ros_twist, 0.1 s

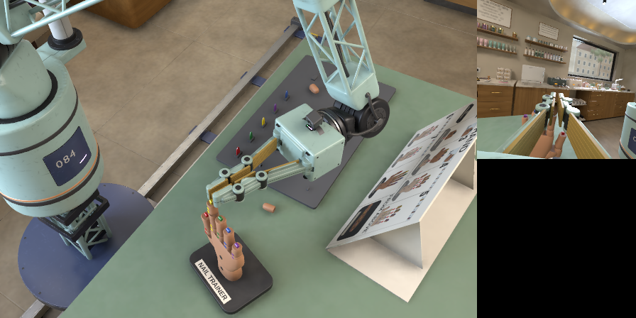R 631 -13 230, -38 -93 2, -93 38 -1, 7. Base. Camera 972 -414 968, -37 51 -78, 84 55 -5

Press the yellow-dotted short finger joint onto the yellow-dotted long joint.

twist: {linear: {x: -0.001, y: 0.000, z: -0.029}, angular: {x: 0.00, y: 0.00, z: 0.00}}
gripper: {position: 0.000}
cmd_vel: {linear: {x: 0.000, y: 0.000}, angular: {z: 0.00}}
